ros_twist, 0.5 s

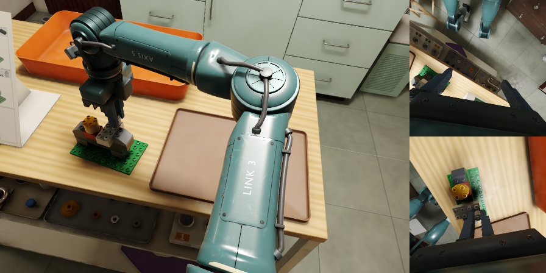R 519 -125 106, 0 0 -100, 86 -51 0, 14. L 332 119 217, 0 0 -100, 0 100 0, 110. Base. Camera 57 -202 589, 61 -17 -78, -19 -98 7

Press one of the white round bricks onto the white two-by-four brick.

right_twist: {linear: {x: 0.000, y: 0.000, z: -0.004}, angular: {x: 0.00, y: 0.00, z: 0.00}}
right_gripper: {position: 0.025}
left_twist: {linear: {x: 0.000, y: 0.000, z: 0.000}, angular: {x: 0.00, y: 0.00, z: 0.00}}
left_gripper: {position: 0.110}
cmd_vel: {linear: {x: 0.000, y: 0.000}, angular: {z: 0.000}}
